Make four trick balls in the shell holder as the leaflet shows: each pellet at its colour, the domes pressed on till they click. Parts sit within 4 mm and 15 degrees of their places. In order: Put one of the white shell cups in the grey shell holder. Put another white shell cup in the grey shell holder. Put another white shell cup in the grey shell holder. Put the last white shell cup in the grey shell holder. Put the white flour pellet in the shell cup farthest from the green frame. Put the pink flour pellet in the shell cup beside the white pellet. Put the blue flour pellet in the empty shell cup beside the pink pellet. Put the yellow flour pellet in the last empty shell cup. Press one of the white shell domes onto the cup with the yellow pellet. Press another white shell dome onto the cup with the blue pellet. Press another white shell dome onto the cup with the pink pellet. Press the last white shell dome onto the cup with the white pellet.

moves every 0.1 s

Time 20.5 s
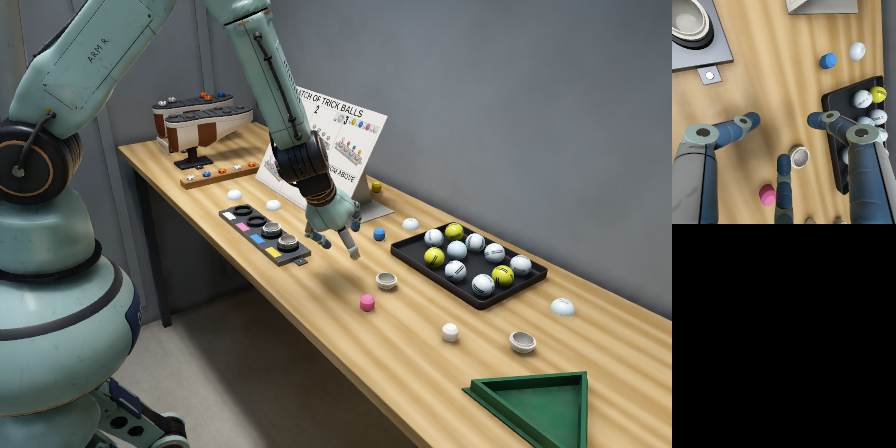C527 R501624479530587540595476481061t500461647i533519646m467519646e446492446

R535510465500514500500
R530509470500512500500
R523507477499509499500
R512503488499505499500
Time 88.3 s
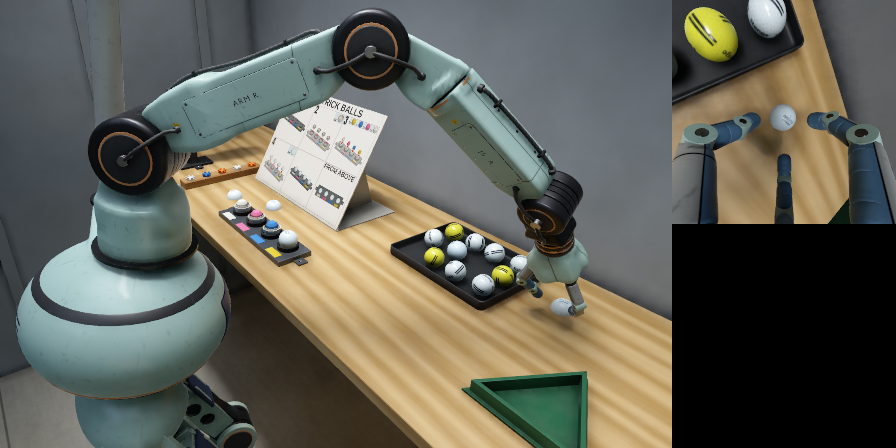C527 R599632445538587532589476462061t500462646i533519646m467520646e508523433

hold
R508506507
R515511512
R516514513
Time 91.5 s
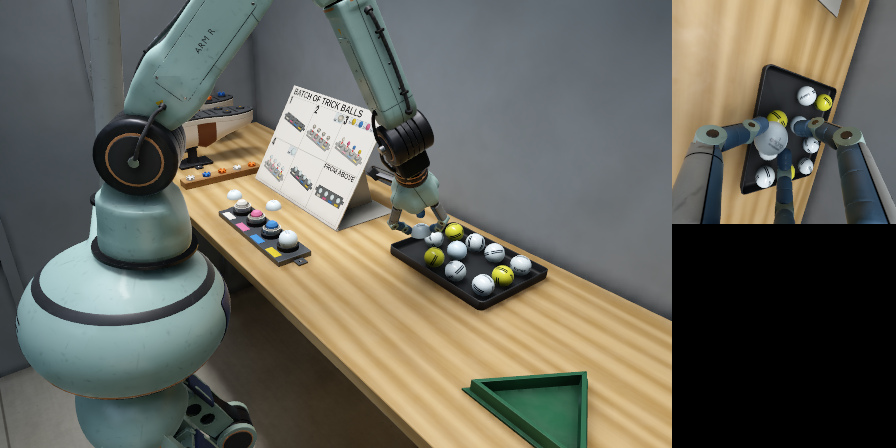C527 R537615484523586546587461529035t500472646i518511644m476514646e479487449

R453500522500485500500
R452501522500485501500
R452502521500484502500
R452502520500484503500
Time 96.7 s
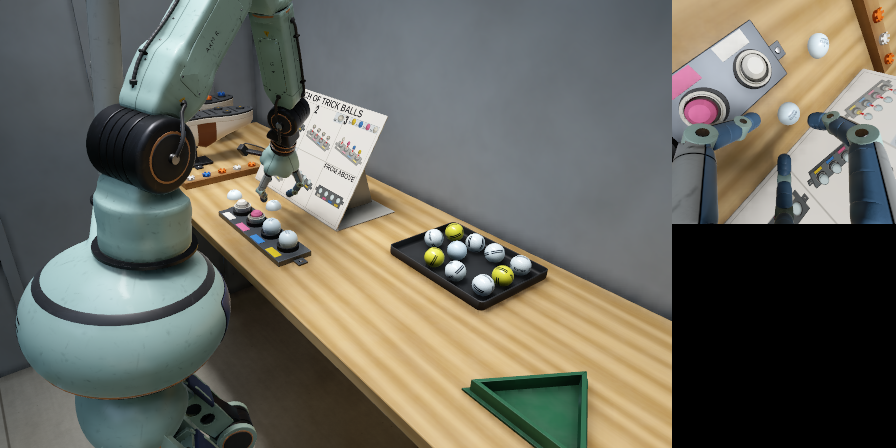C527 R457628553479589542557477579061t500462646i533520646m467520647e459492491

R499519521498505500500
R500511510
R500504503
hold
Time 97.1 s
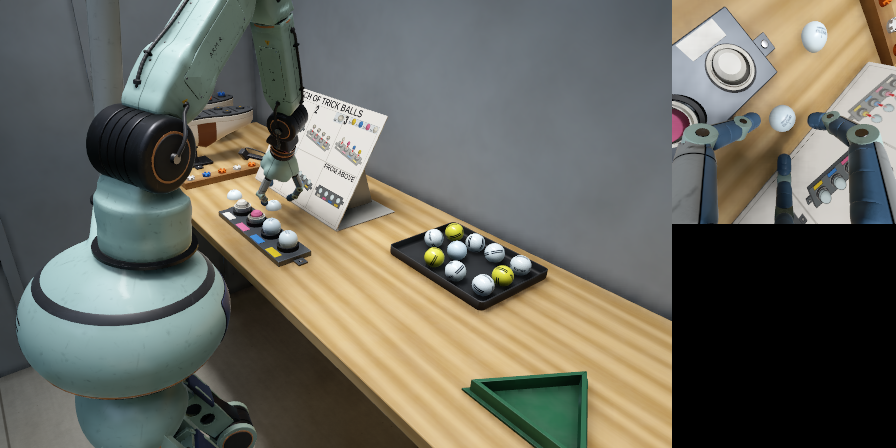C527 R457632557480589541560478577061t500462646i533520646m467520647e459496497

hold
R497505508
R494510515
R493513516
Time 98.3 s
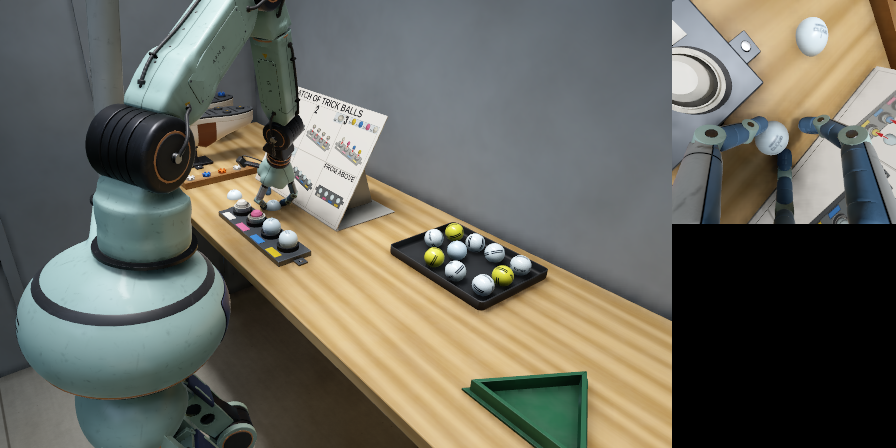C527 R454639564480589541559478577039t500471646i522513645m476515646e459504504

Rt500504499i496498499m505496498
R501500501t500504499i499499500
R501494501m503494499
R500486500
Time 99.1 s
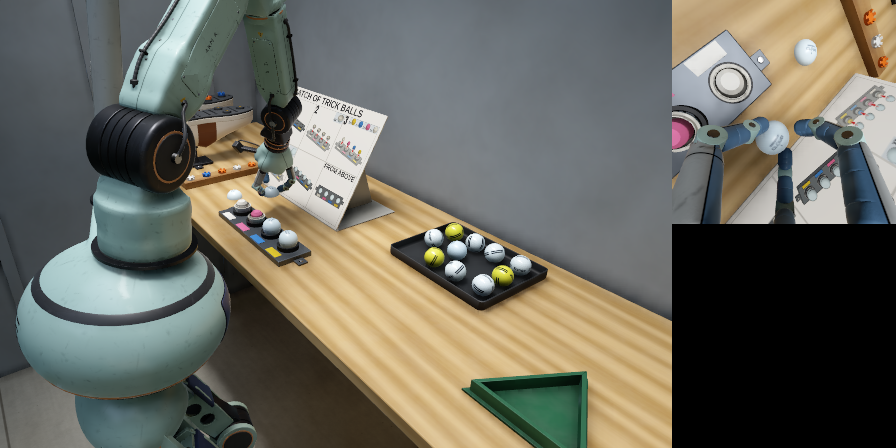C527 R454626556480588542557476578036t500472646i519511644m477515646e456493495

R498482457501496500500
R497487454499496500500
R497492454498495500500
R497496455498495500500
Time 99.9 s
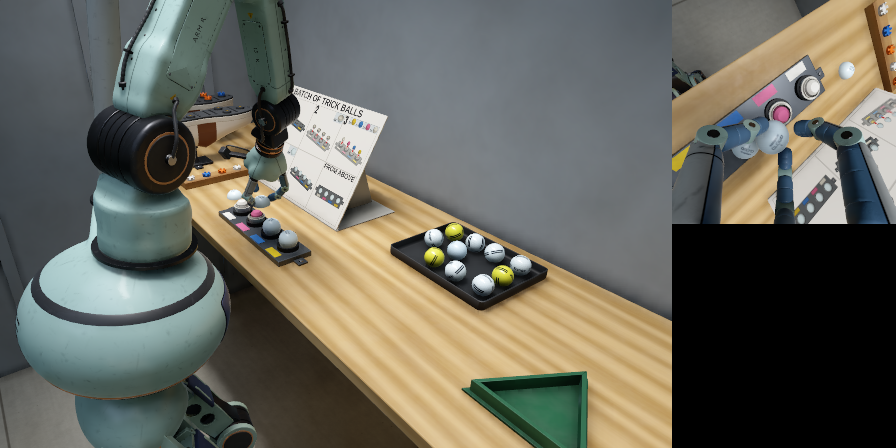C527 R452619526476589539549477584035t500472646i518511644m477515646e456481476

hold
hold
R494507510
R489513518m504493498
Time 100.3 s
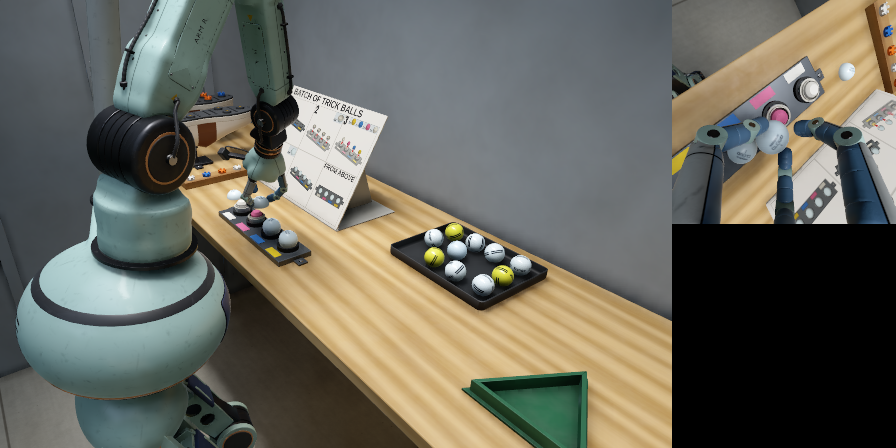C527 R450621529476589538549477584035t500472646i518511644m477515646e456482478

R489517518
R492518514
R496515508
R498512503
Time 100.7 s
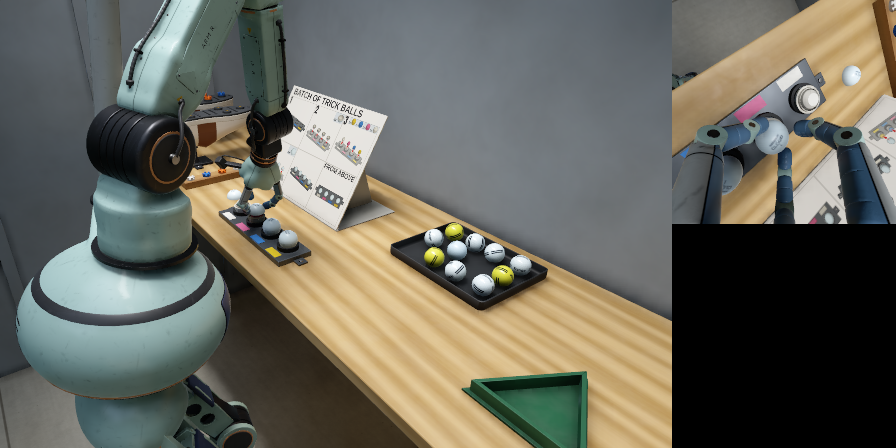C527 R447628534476589538549478584035t500472646i518511644m477515646e457488487

R500508501
R500507500
R500507501
R500509501
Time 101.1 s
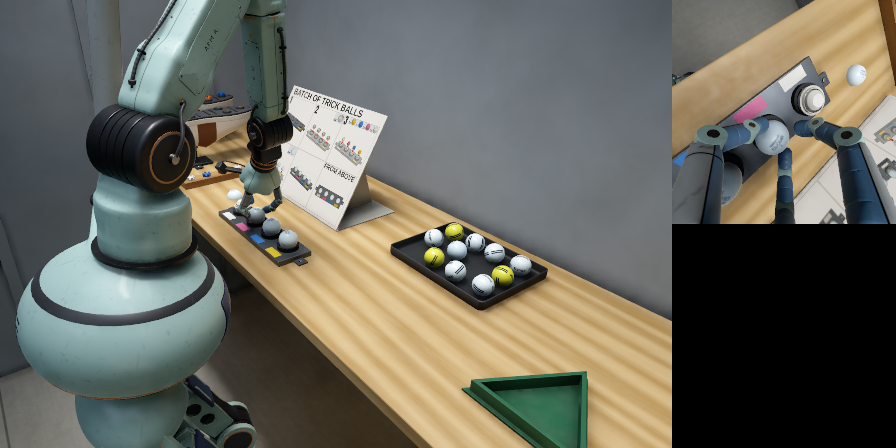C527 R447631534476589538549477584035t500472646i518511644m477515646e458490490

hold
R500505501t500506499i499499500m503490498
Ri498499500m503488498
Rt500507498i497498499m504487497
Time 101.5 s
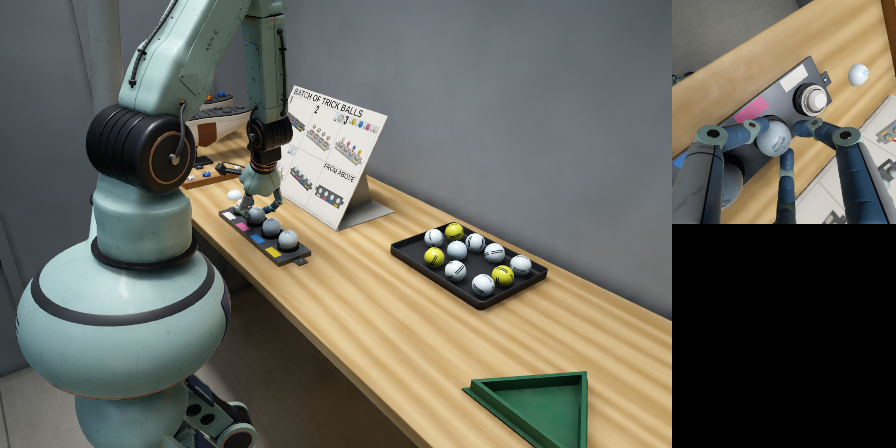C527 R447632534476589538549477584034t500472646i517510644m478517646e459491490

Rt500508498i496498499m505486497
hold
hold
R500502501t500506499m506493498
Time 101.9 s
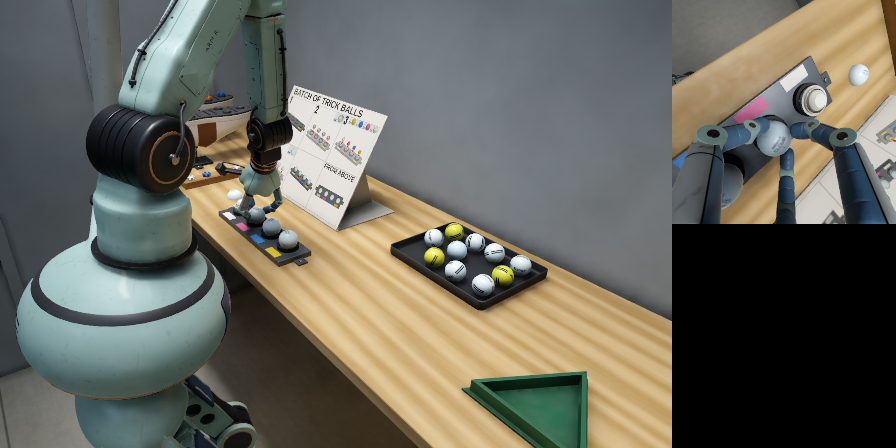C527 R447632534476589538549477584031t500473646i514508643m479517646e459491490

R500500501t500502499i501500500m501496499
Rt500499500i502501500m499500500
Rt500497500i504502501m497501500
Rt500495500i505503501m495502500
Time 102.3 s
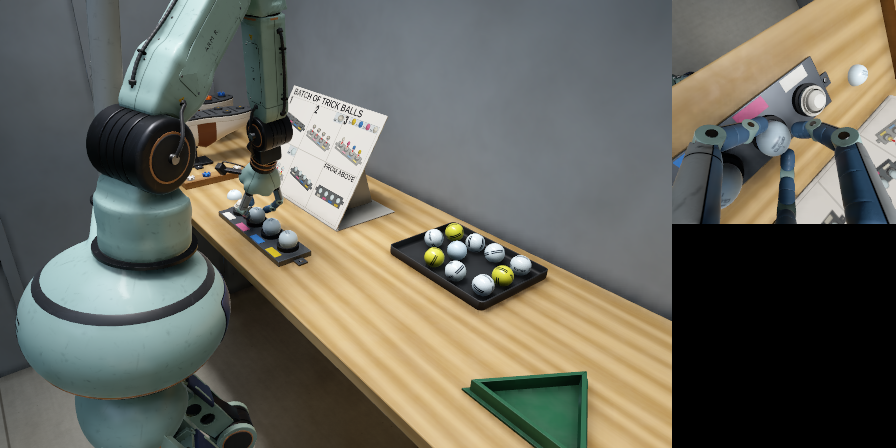C527 R447632534476589538549477584035t500471646i515509643m478518646e459491490

Rt500489500i514508502m490503500
Rt500490501i514508503m490501501
Rt500496501m494500501
R500498500t500499501i507504502m497499501
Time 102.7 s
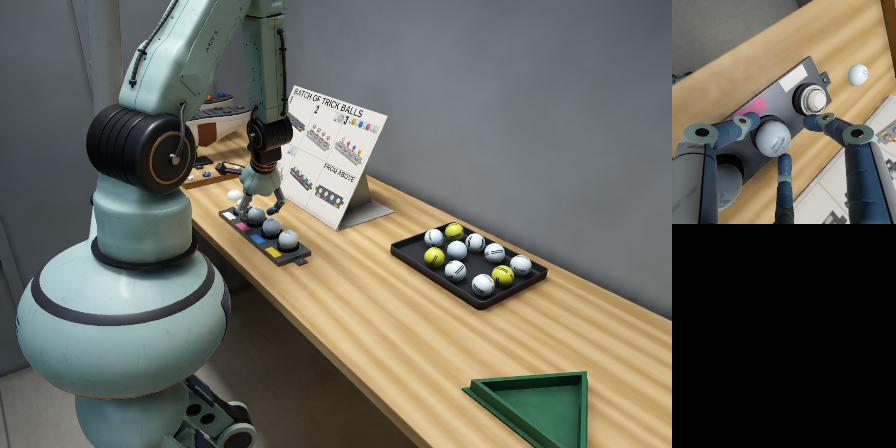C527 R447632534476589538549477584058t500461647i530517646m468520646e459491490

R500491500
R499483502i503502500
R495476509501500500500
R490475520502500501500
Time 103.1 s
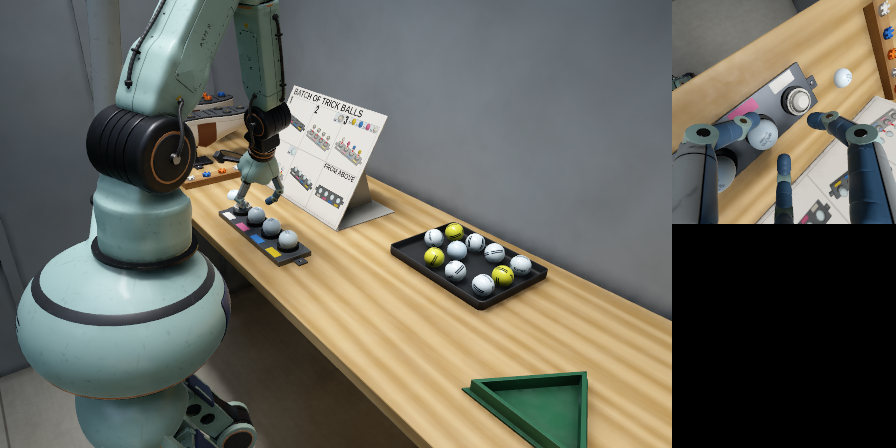C527 R446624537476589539549476584061t500461647i533519647m467519647e455486486

R484483533502500502500
R479494542502500502500
R478504547502500501500
R479511547502500501500
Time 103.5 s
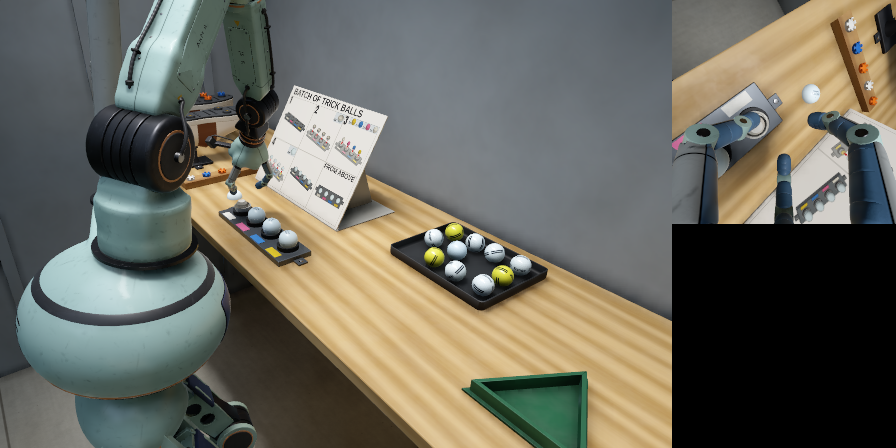C527 R437622555474587541550475583062t500461647i533520647m467519647e449487491

R481518545
R483521542501500501500
R486520535
R490516526501499500500
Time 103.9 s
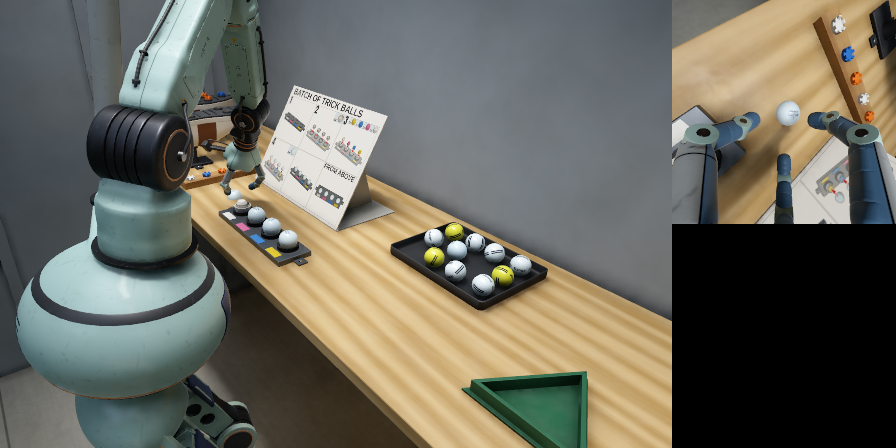C527 R431630570473587542550475583062t500461647i533520647m467519647e446498504

R495509514
hold
hold
hold
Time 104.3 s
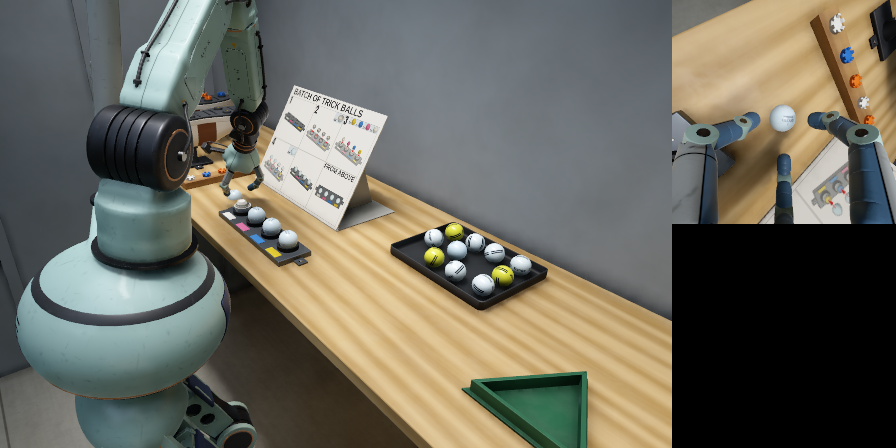C527 R429632574473587542549475583062t500461647i533520647m467519647e445500507

R495505508
R491510515
R490513517
R491512514
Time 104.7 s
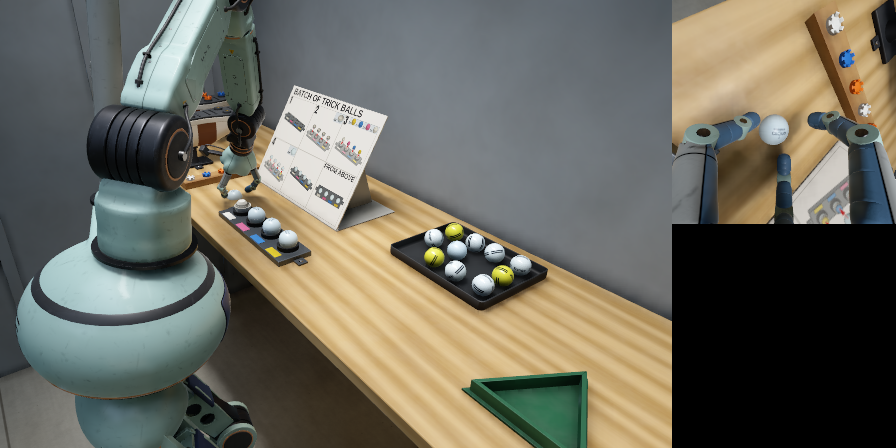C527 R426636579473587542549475583062t500461647i533520647m467519647e443504511

R494510509
R498508504t500507500i495497500m505497500
R499506501t500513500i490494500m510494500
R500505501t500506500i496497500m504498500
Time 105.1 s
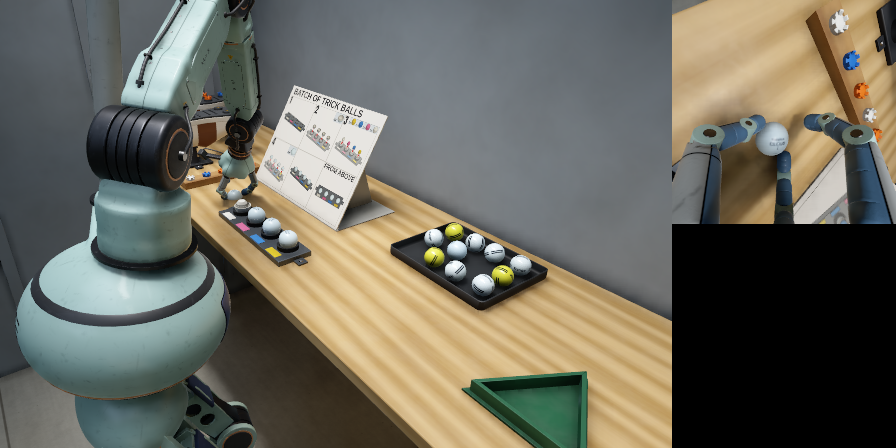C527 R424639581473587542549475583051t500468647i529517647m471517647e443507514

Rt500504499i494497499m506496498
Rt500506498i491495497m510494497
Rt500508498i488493496m512492496
Rt500505499i495497498m506495498
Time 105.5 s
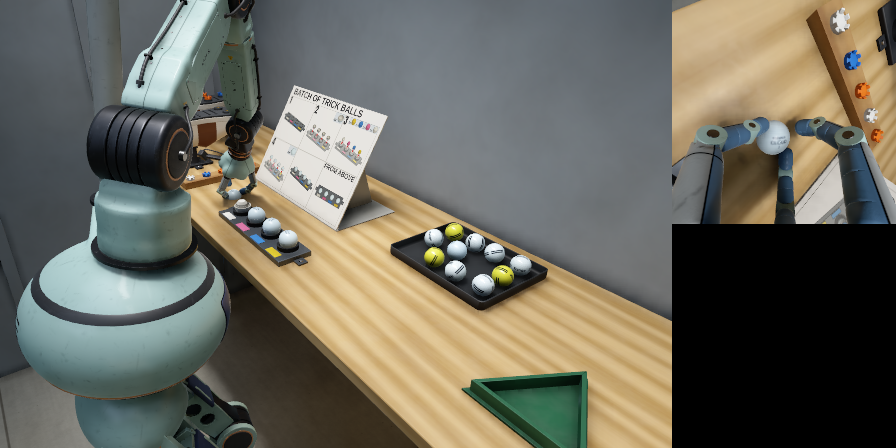C527 R424639581473587542549475583036t500472646i520512644m477516646e443508514

R501500501t500503499m503494498
R501494501i502501501
R501486500t500504499m502493499
R503475492500501500500
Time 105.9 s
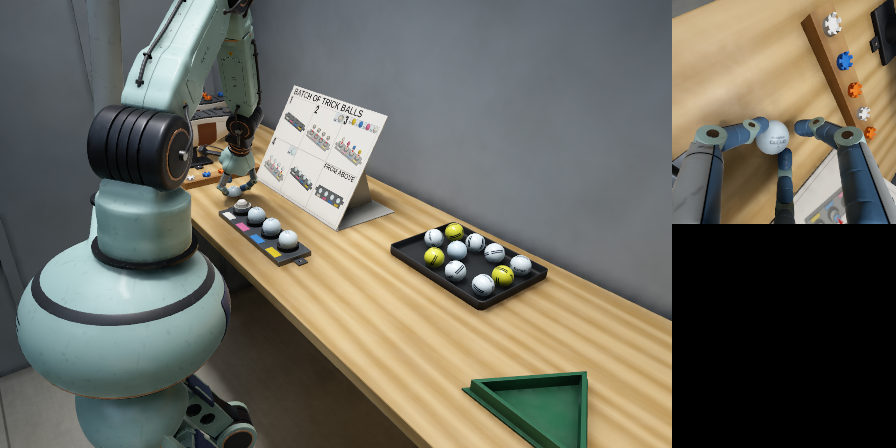C527 R425635581473587542549475583036t500472646i519511644m476515646e442506513

R507468483500502500500
R512469471500503501500t500506499i499499500m505494498
R516474460500504501500
R519481454500504500500
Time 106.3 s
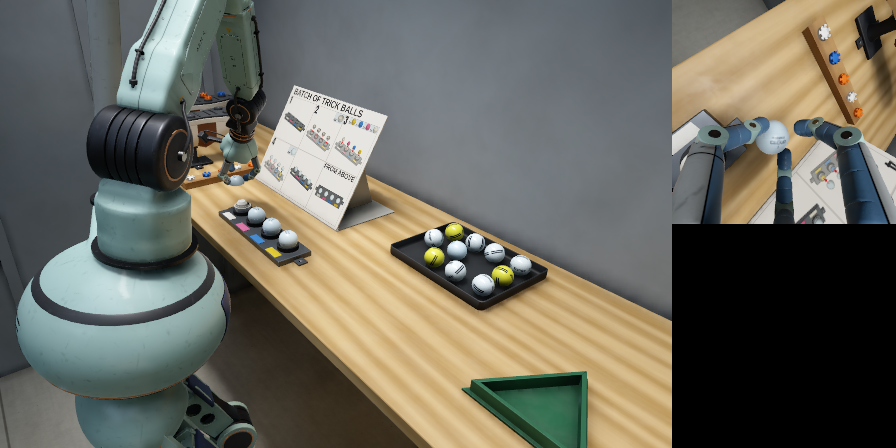C527 R431622567475586544554475580036t500473646i519510644m476515646e444493500

R519488452500504500500
R518494451499504500500
R517497452499504500500
R514500459499503500500
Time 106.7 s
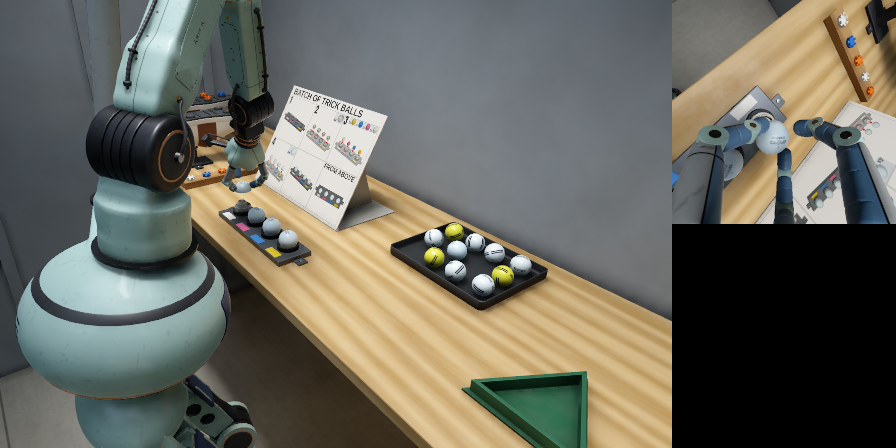C527 R437620549477586545558475577035t500473646i518510644m476515646e448485488

R510501469500503500500
R505502483
hold
Rt500503499i502501501m504494499
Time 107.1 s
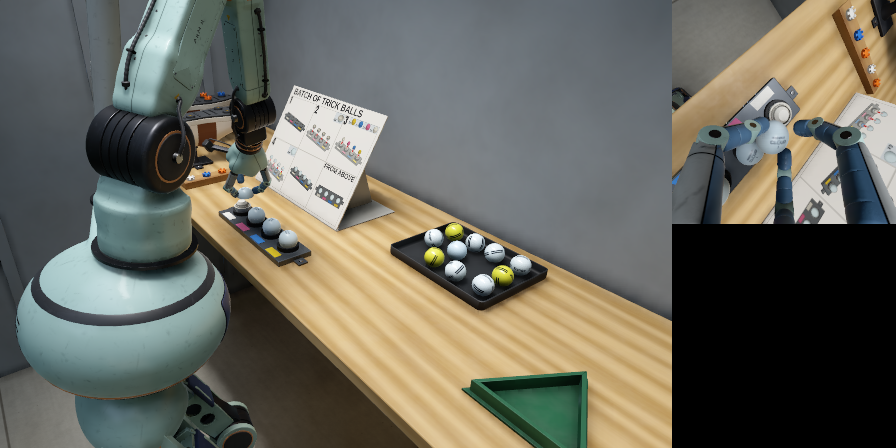C527 R440620540478586546560475576035t500473646i518510644m476515646e450483484

R500500500499500500500
hold
hold
R496505510
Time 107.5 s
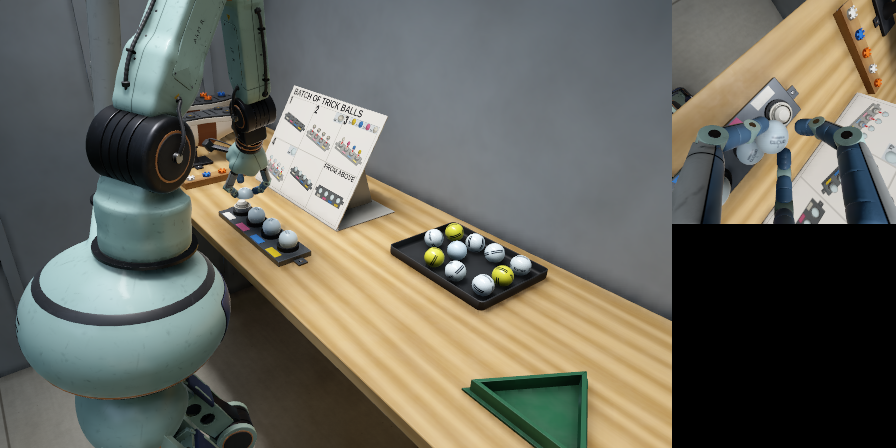C527 R440620541479586545560475576037t500472646i520511645m475514647e450483484

R491511520
R491514521
R493515515
R496514508m504495498
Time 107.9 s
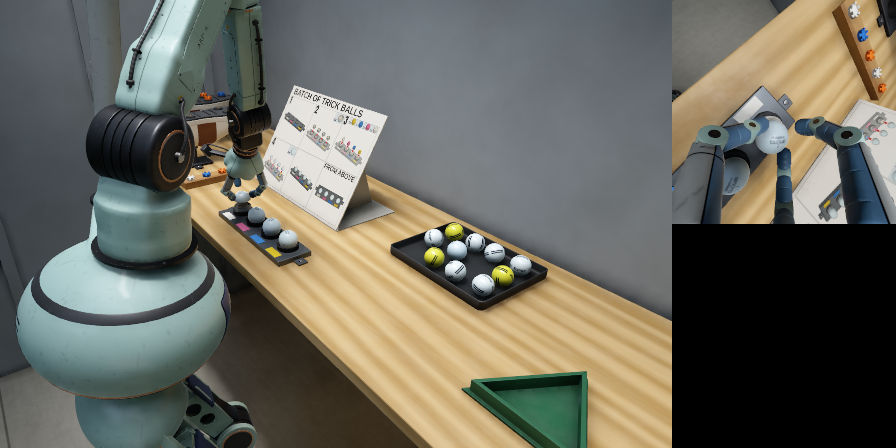C527 R437626548478587545560476576037t500472646i520511645m475514647e449488492

R499511503
R500508501
R500506500
R500508500
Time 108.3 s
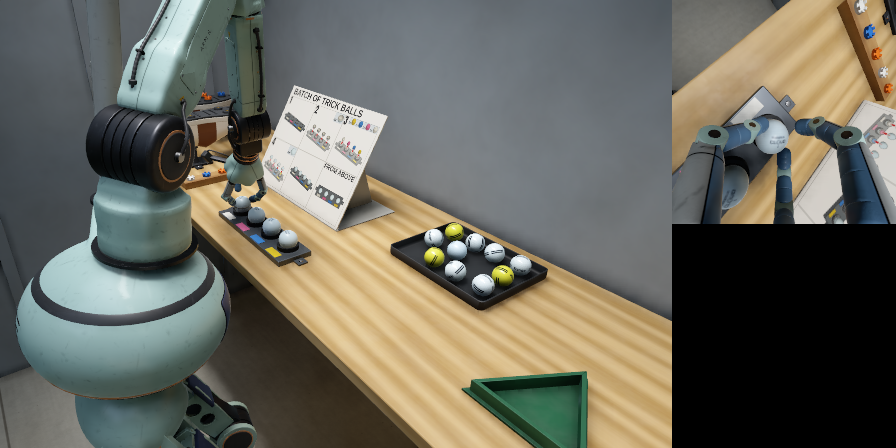C527 R436630549478587545560475576037t500472647i520511645m476514647e450491496

R500509501
R500506501
Rt500504499i499500499m503492498
R500504501t500505499i498499499m503491498
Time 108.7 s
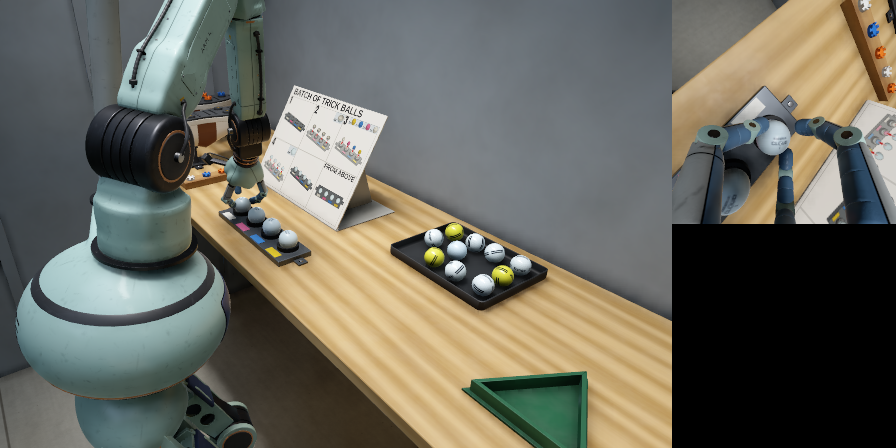C527 R436631549478587545560475576036t500472646i519511645m477516646e451493497

Rt500506498i497499498m504489497
Rt500507498i497498499m505489497
R500503501t500505498m506493498
R500501501t500502500i500500501m501497500
R500499501t500498500i503502501m499500500
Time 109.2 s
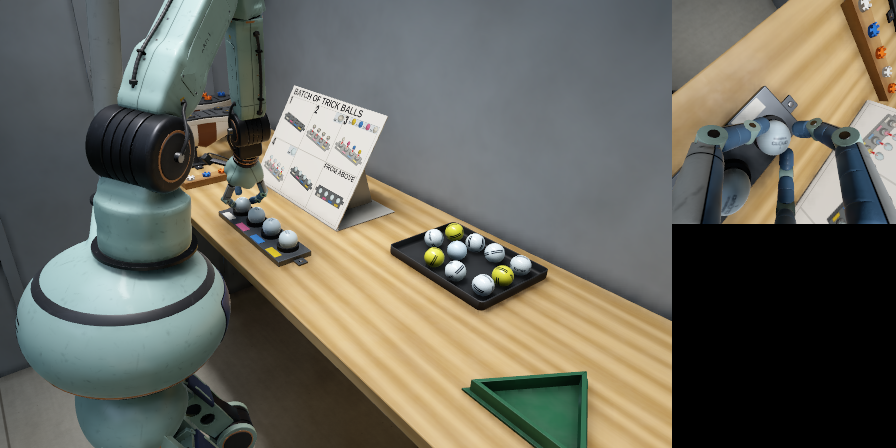C527 R436631549478587545560475576034t500473646i517509644m477517646e451493497

Rt500496501i505503501m497501500
R500500501t500494500i506504500m495502500
Rt500490500i511506501m490503500
Rt500493500i510506501
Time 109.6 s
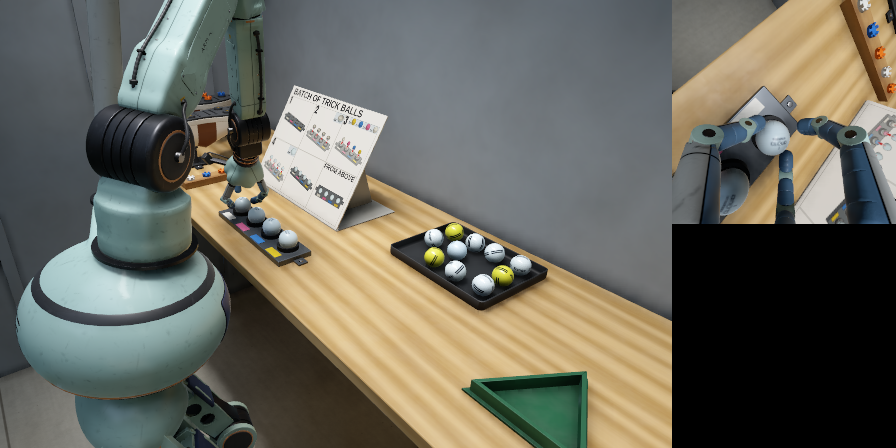C527 R436631549478587545560475576047t500466646i523514645m472519646e450493497

Ri508505502m495501501
R500498500t500498500i506504501m497500500
R500491500i504502501
R500481499t500494500i507504500m495502500
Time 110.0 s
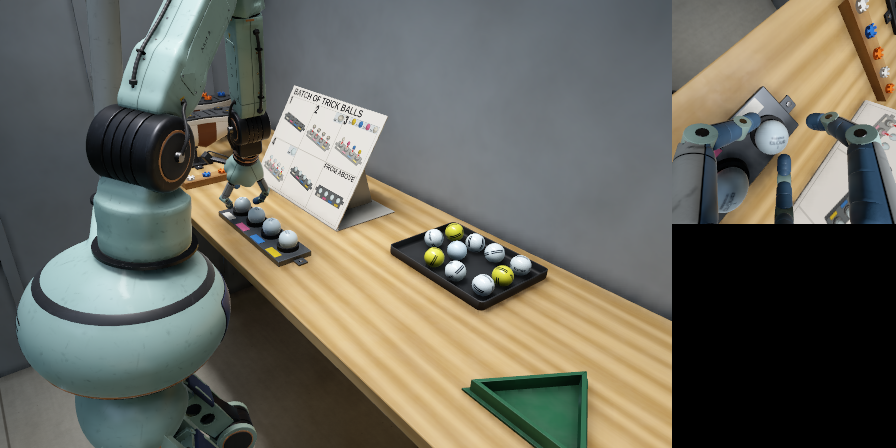C527 R436629549478587545560475576061t500461646i532519646m466519646e450491496

R502465494t500494500i507504500m495503500
R504453490t500495500m495503500
R505451489t500494500i506503500m494503500
R505457490
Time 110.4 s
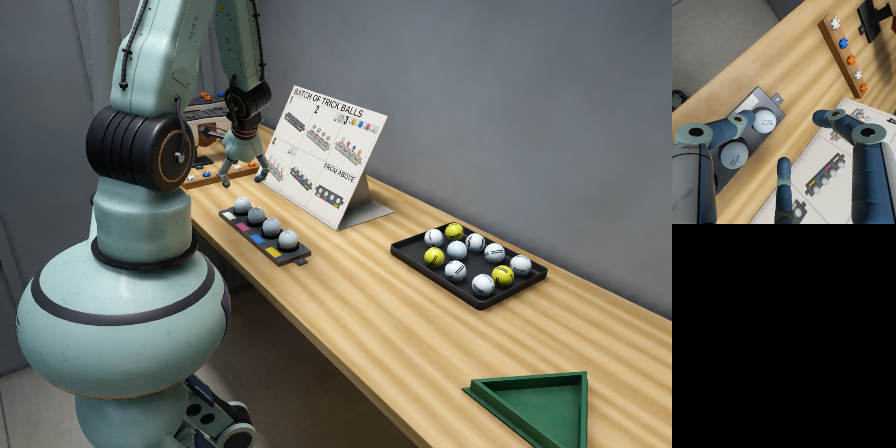C527 R438611546479586546560475576075t500455646i539523646m461523646e445479479

R503475494
R501492498m499501500
hold
hold
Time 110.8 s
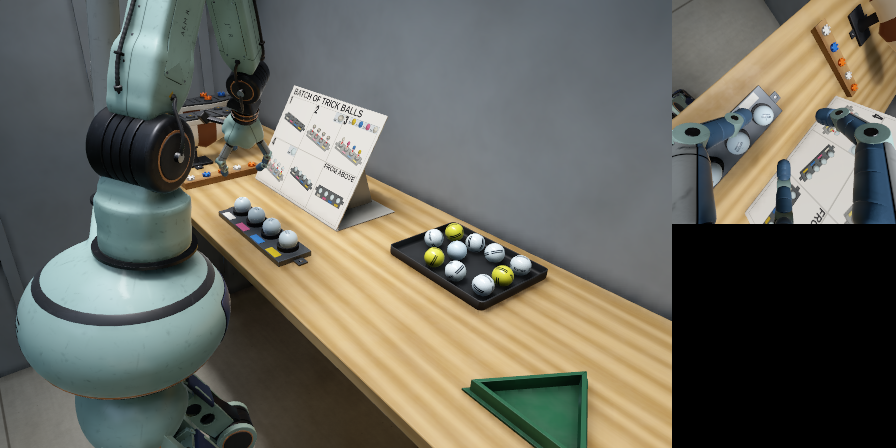C527 R438605544479586546560475576081t500451646i542524646m458524646e443476472

R500500500
hold
hold
hold
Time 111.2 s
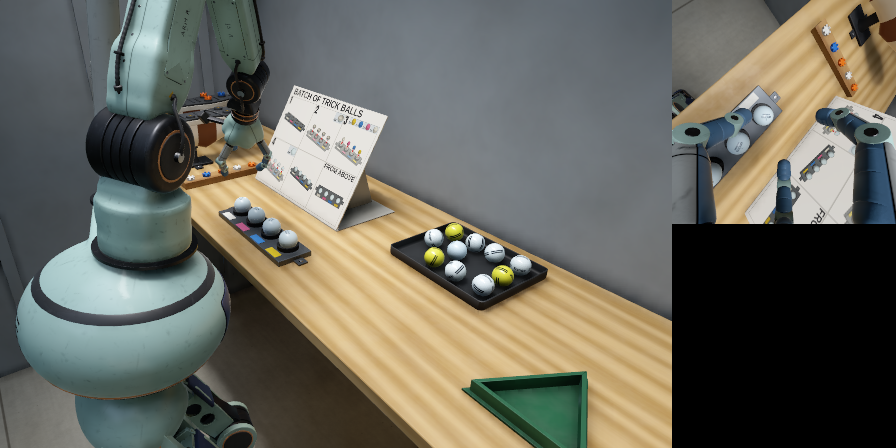C527 R438605544479586546560475576081t500451646i542524646m458524646e443476472

hold
hold
hold
hold
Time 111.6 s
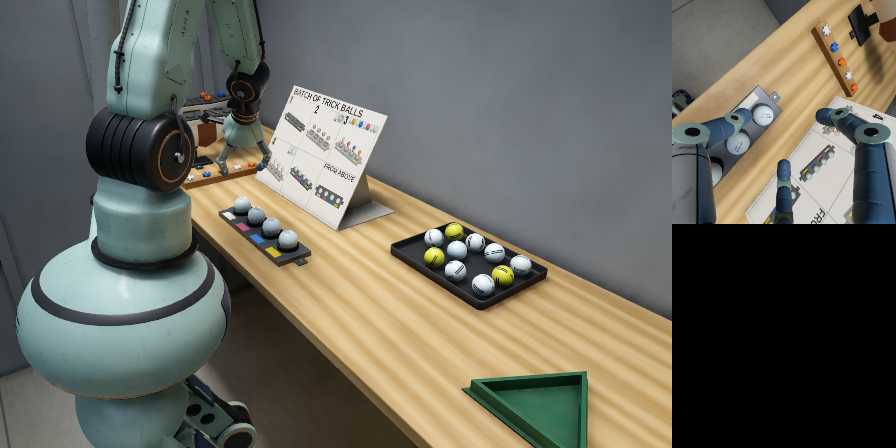C527 R438605544479586546560475576081t500451646i542524646m458524646e443476472

done
